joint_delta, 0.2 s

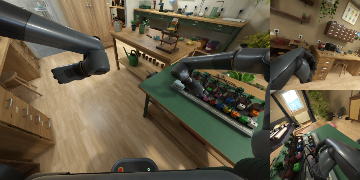R joints 99 63 -123 80 -96 103 40, 511 -450 96, 27 -78 -57, -96 -21 -18, 0, tips 17 34 107, 25 56 109, 6 45 63, -14 43 56. L joints 137 59 -135 111 -96 110 20, 485 325 264, 57 61 -55, 66 -74 -13, 0, tips 13 -52 99, 24 -40 99, 6 -44 67, -13 -41 59. Torso joints 513. Base. Head -1 47. Camera 130 -2 527, 68 -2 -74, -3 -100 0

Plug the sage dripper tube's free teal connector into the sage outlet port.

R488508501479496479501501t502506498i499492495m500499500r500501500 L500499501499501500500500t500514508i501486510m500500499r500499499
